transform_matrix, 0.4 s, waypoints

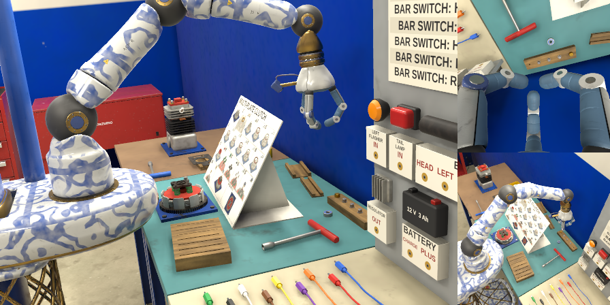R 627 -88 1048, 5 -11 -99, 75 66 -3, 18, tips 0 -17 133, 15 9 133, -15 8 132. Base. Camera 104 -1188 1355, 24 93 -28, 96 -28 -9
matrix: -0.656 0.752 0.054 0.627 0.746 0.658 -0.106 -0.088 -0.115 -0.029 -0.993 1.048; gripper: 0.018; thumb: 0.000 -0.017 0.133; index: 0.015 0.009 0.133; middle: -0.015 0.008 0.132
base: 0.000 0.000 0.000

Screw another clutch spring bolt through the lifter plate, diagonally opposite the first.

matrix: -0.927 0.354 0.123 0.668 0.348 0.935 -0.064 -0.104 -0.138 -0.016 -0.990 0.958
